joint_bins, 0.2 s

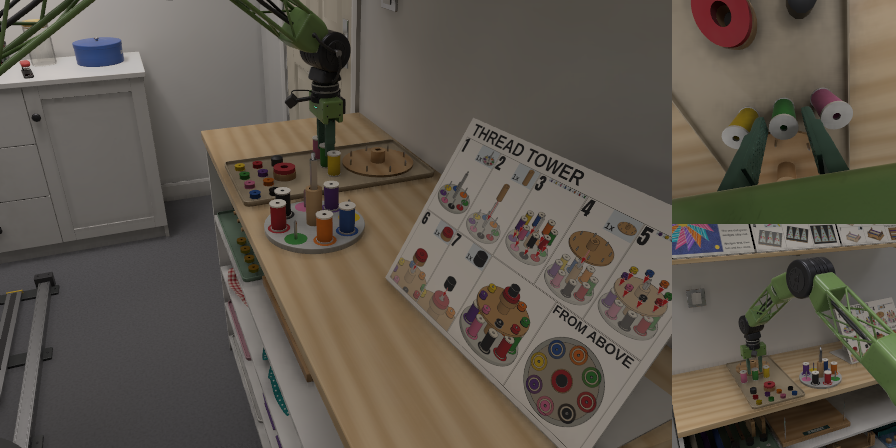R joints -12 53 75 0 52 15, 1011 201 862, 0 0 -100, 5 100 0, 44. Torso joints 597. Base. Camera 535 -995 1369, 34 81 -48, 92 -39 0

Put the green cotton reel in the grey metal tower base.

128 128 128 128 128 128 11 128 128 128 128
